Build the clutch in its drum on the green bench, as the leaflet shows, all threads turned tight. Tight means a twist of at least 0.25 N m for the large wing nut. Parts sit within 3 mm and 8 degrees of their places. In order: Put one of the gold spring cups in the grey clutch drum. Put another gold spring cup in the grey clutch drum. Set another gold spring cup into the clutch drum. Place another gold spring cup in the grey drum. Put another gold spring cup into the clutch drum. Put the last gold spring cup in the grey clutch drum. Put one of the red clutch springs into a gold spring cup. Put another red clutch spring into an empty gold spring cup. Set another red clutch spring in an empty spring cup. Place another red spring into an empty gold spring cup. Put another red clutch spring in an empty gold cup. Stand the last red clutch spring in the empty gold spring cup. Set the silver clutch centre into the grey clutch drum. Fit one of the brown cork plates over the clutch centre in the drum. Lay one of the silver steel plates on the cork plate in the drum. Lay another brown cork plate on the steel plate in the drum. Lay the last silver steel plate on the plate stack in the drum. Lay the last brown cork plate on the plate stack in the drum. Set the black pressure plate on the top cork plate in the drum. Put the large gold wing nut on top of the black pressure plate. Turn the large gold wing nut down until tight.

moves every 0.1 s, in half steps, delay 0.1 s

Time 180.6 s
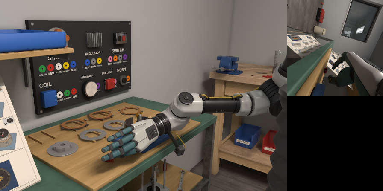C516 R478589419408537509485488402055t520531624i521563625m504639614r484634608l465618591e603555442

Rt500501500
Rt500499501
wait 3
R501508496500498500500
R501518494500496500500
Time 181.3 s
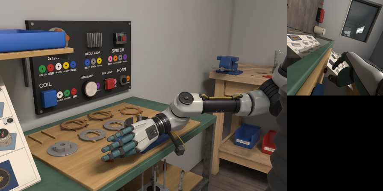C516 R478590419408537509485487402055t519531625i521563625m504639614r484634608l465618591e603555442

R501518496
R502512498
R500510498
R500510498
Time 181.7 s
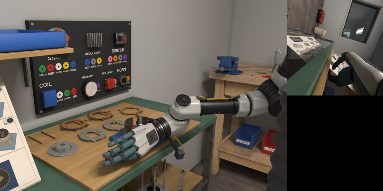C516 R479594418407537508487487402055t519531625i521563625m504639614r484634608l465618591e602555442

hold
Rt500500499
Rt502500499
Rt502499499
Ri501496500
Rt502506501
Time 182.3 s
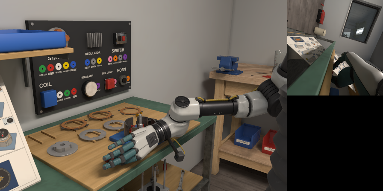C516 R479595418407537508487487402055t519531624i521563625m504639614r484634608l465618591e602555442

Rt502506501i501496500
Ri500496500
Rt501503500i499496500
hold
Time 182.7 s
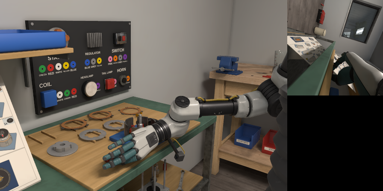C516 R479595418407537508487488402049t519534625i522559626m504639614r484634608l465618591e602555442

Ri499496500
Rt501503499
Ri500495499
Ri500493498
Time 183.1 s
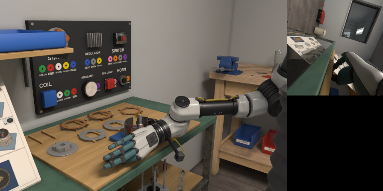C516 R479595418407537508487487402049t519534626i521558627m504639614r484634608l465618591e602555442

hold
Ri500494498
hold
hold
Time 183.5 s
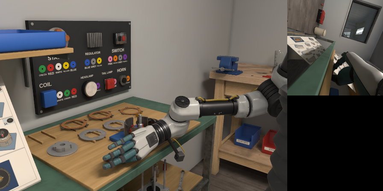C516 R479595418407537508487487402049t519533626i521556626m504639614r484634608l465618591e602555442

R500492498
R500484498
R500476498
R499472496
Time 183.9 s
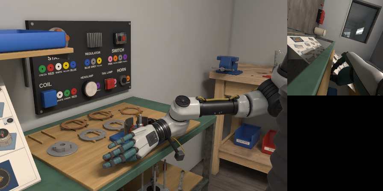C516 R479593418407537508487487402049t519533626i521556626m504639614r484634608l465618591e603555443

R502470498
R502472498
R500482498
hold
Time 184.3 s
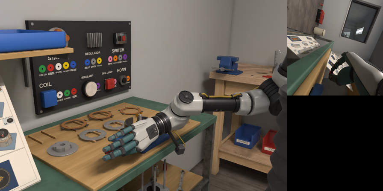C516 R479588418407537508487487402049t519533626i521556626m504639614r484634608l465618591e604555443

R500496498
hold
R502496498500500498500
R502488502497502490500
R505478509491506481500
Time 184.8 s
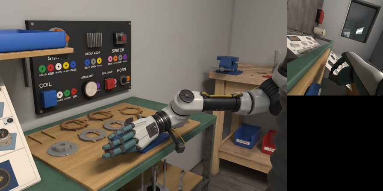C516 R479587418408539508487487402049t519533626i521556626m504639614r484634608l465618591e604555444

R508472513488508473500
R510470515487508468500
R510468515487510466500
R508468515485510468500
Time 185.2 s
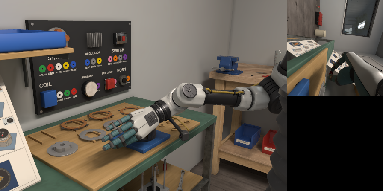C516 R481583422419557508478483404049t519533626i521556626m504639614r484634608l465618591e603553448

R508470515485510468500
R511468517487510466500
R511470517487510466500
R508468515485510468500
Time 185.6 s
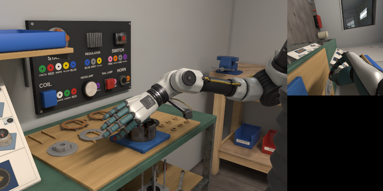C516 R484577426436576507466480408049t519533626i521556626m504639614r484634608l465618591e599548456

R508470515485510466500
R509470517485510466500
R509470519485510466500
R511476523485508468500
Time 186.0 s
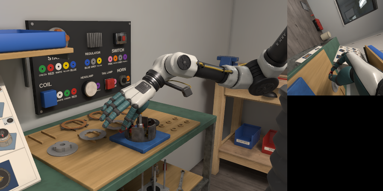C516 R486572430457590502455480413049t519533626i521556626m504639614r484634608l465618591e593540464

R516480526485508468500
R519482530485508466500
R521484533487510466500
R524488537487510466500
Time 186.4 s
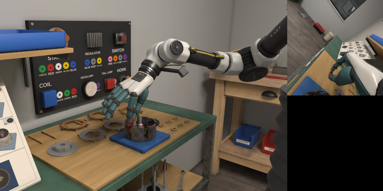C516 R491568436481598493445483418049t519533626i521556626m504639614r484634608l465618591e589531473

R524490539485510468500
R524490541485508468500
R524490541487508466500
R524492539487508468500
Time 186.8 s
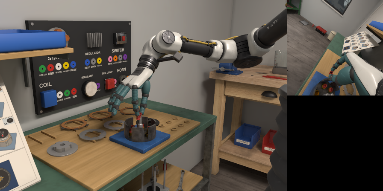C516 R497567444504599484436490424049t519533626i521556626m504639614r484634608l465618591e587522478

R521496531488508473500
R518506524491506479500
R510522515496504486500
R507538507497502492500
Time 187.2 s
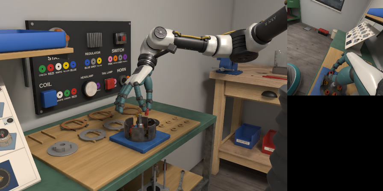C516 R501568451521595475431497428049t519533626i521556626m504639614r484634608l465618591e585521478

R504550501
R502554498
R500542498
R500526498
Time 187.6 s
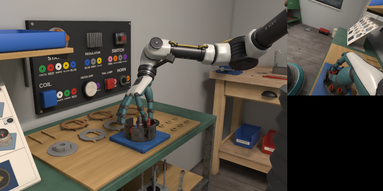C516 R502579451523594474430497428049t519533626i521556626m504639614r484634608l465618591e584528473

R500510498
R502502498
hold
hold
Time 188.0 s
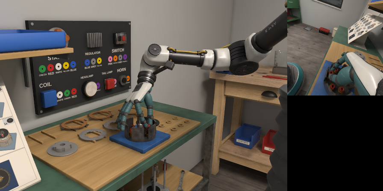C516 R502581451523594474430497428049t519533626i521556626m504639614r484634608l465618591e584529472

R500500500498500500500
R500504502496500501500
R500504502496500501500
R500504500496500501500
